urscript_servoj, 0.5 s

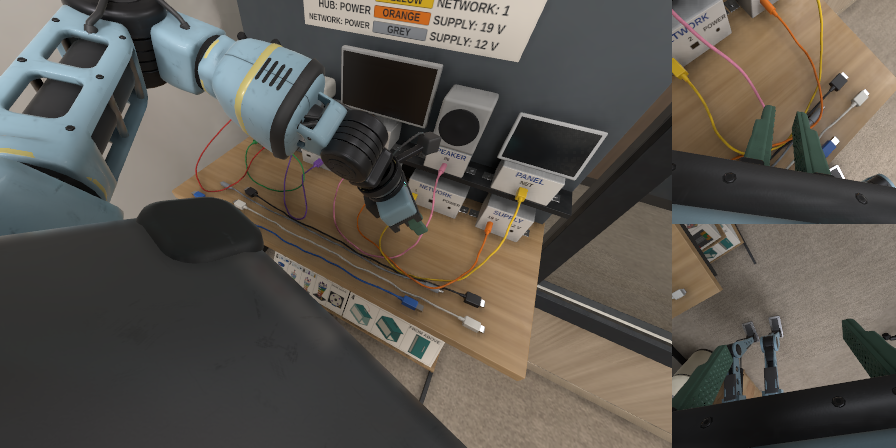R joints 153 56 -102 113 114 -99 56, 433 -276 307, 0 0 -100, 0 -100 0, 110. L joints 141 54 -125 125 66 -39 44, 507 171 133, 46 -39 -80, -64 -77 1, 19. Torso joints 390. Base. Head 44 50. Camera 175 54 508, 46 45 -77, 70 -71 0
servoj([2.6741, 0.9788, -1.7806, 1.9641, 1.9977, -1.7214, 0.9822]) # right
rq_move(0) # right
servoj([2.4536, 0.9361, -2.1771, 2.1883, 1.1453, -0.6721, 0.7605]) # left
rq_move(211) # left
set_torso([0.390])
set_base([0.000, 0.000, 0.0000])
set_head([0.7743, 0.8730])

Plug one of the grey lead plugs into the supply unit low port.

servoj([2.6674, 0.9790, -1.7844, 1.9667, 1.9937, -1.7156, 0.9825]) # right
servoj([2.3213, 0.8382, -2.1435, 2.0526, 1.4691, -0.5374, 0.1606]) # left
set_torso([0.392])
set_base([0.000, 0.000, 0.0001])
set_head([0.7725, 0.8728])
